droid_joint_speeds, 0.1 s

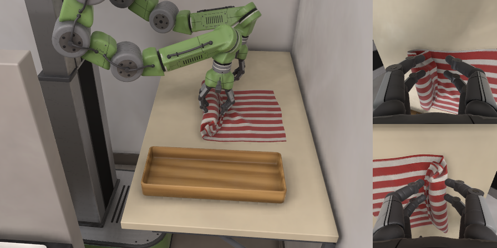R joints -17 -25 68 62 125 144 -41, 413 -92 893, -11 0 -99, -99 -2 11, 40, tips 19 -28 147, 18 28 147, -18 28 147, -18 -28 147. L joints -6 -9 56 55 111 160 -63, 442 150 882, -26 -1 -97, 97 2 -26, 40, tips 18 28 146, 18 -28 147, -18 -28 147, -18 28 146. Torso joints 763. Base. Camera 462 -1196 1655, -11 79 -60, 99 12 -1

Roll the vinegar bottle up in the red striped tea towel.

[-0.81, -0.44, -0.38, 1.06, 0.15, -0.53, 1.13, 0.68, 0.000, 0.000, 0.000, 0.000, 0.000, 0.000, 0.000, 0.000, 0.000, 0.000, 0.000, 0.000, 0.27, -0.02, 0.06, 0.09, 0.06, -0.13, -0.18, 0.68, 0.000, 0.000, 0.000, 0.000, 0.000, 0.000, 0.000, 0.000, 0.000, 0.000, 0.000, 0.000, 0.000, 0.000, 0.000, 0.00]
